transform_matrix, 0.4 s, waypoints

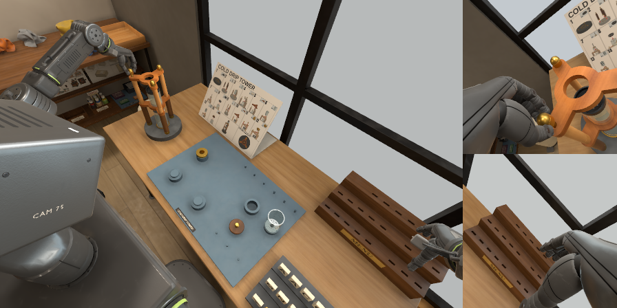R 519 -441 335, 0 0 -100, 100 0 0, 81, tips 13 -10 103, 18 89 104, 3 90 105, -11 90 102, -24 88 86. L 492 634 331, 0 1 -100, -96 -26 0, 12, tips 13 -26 105, 20 -51 105, 5 -50 105, -9 -36 47, -18 -35 43. Base. Camera 141 -205 820, 48 39 -78, 66 -75 3
right matrix: 0.000 1.000 -0.003 0.519 1.000 0.000 -0.001 -0.441 -0.001 -0.003 -1.000 0.335; gripper: 0.081; thumb: 0.013 -0.010 0.103; index: 0.018 0.089 0.104; middle: 0.003 0.090 0.105; ring: -0.011 0.090 0.102; little: -0.024 0.088 0.086
left matrix: 0.264 -0.965 -0.004 0.492 -0.965 -0.264 0.007 0.634 -0.007 0.002 -1.000 0.331; gripper: 0.012; thumb: 0.013 -0.026 0.105; index: 0.020 -0.051 0.105; middle: 0.005 -0.050 0.105; ring: -0.009 -0.036 0.047; little: -0.018 -0.035 0.043
base: 0.000 0.000 0.000

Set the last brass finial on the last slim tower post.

right matrix: 0.000 1.000 -0.003 0.519 1.000 0.000 0.000 -0.441 0.000 -0.003 -1.000 0.335
left matrix: 0.264 -0.965 -0.004 0.491 -0.965 -0.264 0.006 0.634 -0.007 0.002 -1.000 0.319; gripper: 0.000; thumb: 0.014 -0.040 0.100; index: 0.019 -0.043 0.103; middle: 0.004 -0.044 0.103
